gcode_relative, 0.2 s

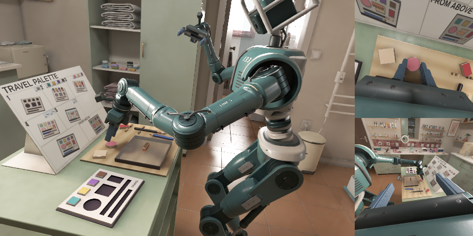R 391 -196 413, 15 96 -24, 95 -8 29, 110. L 584 260 52, 34 2 -94, 6 -100 0, 34. Base. Camera 191 988 460, 18 -91 -37, -97 -22 8

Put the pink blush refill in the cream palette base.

T2 G91 G1 X0.1 Y0.0 Z-5.8 A0.0 B0.0 C0.0 S50.3
